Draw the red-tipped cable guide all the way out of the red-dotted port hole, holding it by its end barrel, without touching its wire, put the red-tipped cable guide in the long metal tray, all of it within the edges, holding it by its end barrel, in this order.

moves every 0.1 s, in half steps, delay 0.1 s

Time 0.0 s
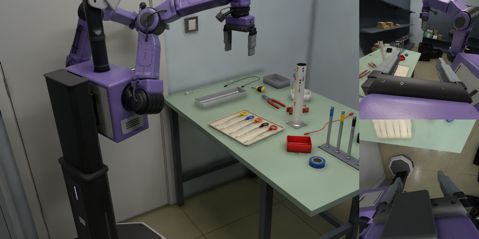C527 R550605590500600500570500429094e471575604 L473604694564507424423505436094e404574663

hold
B500500498
B500500492
B500500484
B500500474
R500500496 B500500466
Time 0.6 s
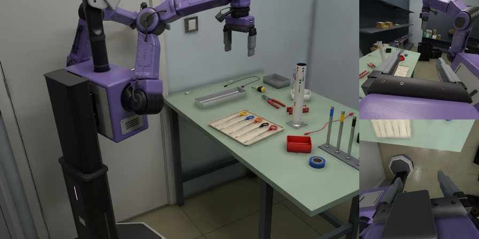C527 R549605586500600500568500427094e471575602 L475604692562507422422505438094e406574664

L502500496 B500500458
B500500451
B500500443
R500500498 B500500437
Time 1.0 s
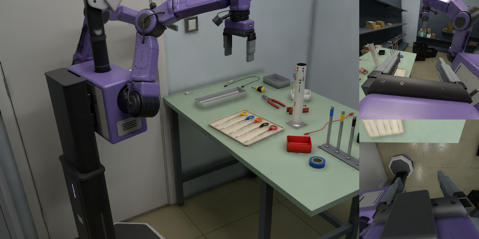C527 R545605569500600500559500419094e469575593 L485604683552507415415505448094e413574663

B500500431
B500500426
R498500498 B500500421
B500500417
